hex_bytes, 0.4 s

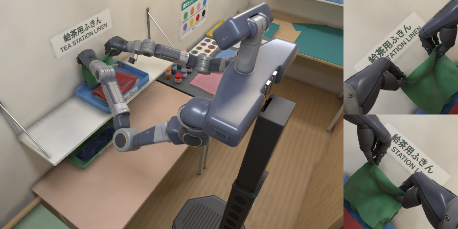R -332 774 1193, -66 70 28, -70 -71 13, 0, tips 15 34 124, 21 49 125, 5 49 126, -13 47 122, -28 49 109. L -409 754 1083, -50 70 51, 34 70 -63, 0, tips 15 -38 126, 23 -51 126, 4 -52 126, -13 -47 121, -28 -49 109. Base. Camera 1279, 0 72 69, 100 0 0

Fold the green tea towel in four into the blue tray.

8077FF7FC800800800FFF800800800800800800800800800800800800800800800800800800800800800FFF800800800800800800800800800800800800800800800800800800
